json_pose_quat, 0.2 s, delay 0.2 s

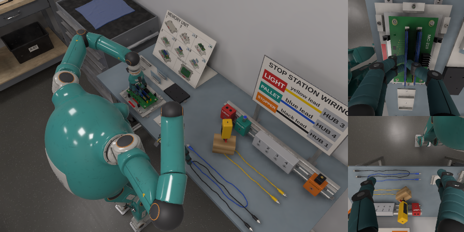R 170 -329 292, 1 0 -100, 0 100 0, 126, tips 0 -75 146, 12 74 147, -12 74 147. L 358 182 71, -2 -2 -100, 100 -8 -2, 0, tips 0 7 145, 12 -8 146, -12 -7 147. Base. Camera -162 -735 1206, 38 46 -80, 73 -68 -4
{"right": {"position": [0.170, -0.329, 0.292], "rotation": [0.003, 0.001, 1.000, 0.001], "gripper": 0.126, "thumb": [0.000, -0.075, 0.146], "index": [0.012, 0.074, 0.147], "middle": [-0.012, 0.074, 0.147]}, "left": {"position": [0.358, 0.182, 0.071], "rotation": [0.001, 0.733, 0.680, -0.013], "gripper": 0.000, "thumb": [0.000, 0.007, 0.145], "index": [0.012, -0.008, 0.146], "middle": [-0.012, -0.007, 0.147]}, "base": [0.000, 0.000, 0.000]}

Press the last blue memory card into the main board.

{"left": {"position": [0.359, 0.183, 0.069], "rotation": [0.008, 0.733, 0.680, -0.006], "thumb": [0.000, -0.019, 0.129], "index": [0.012, 0.016, 0.132], "middle": [-0.012, 0.019, 0.133]}}
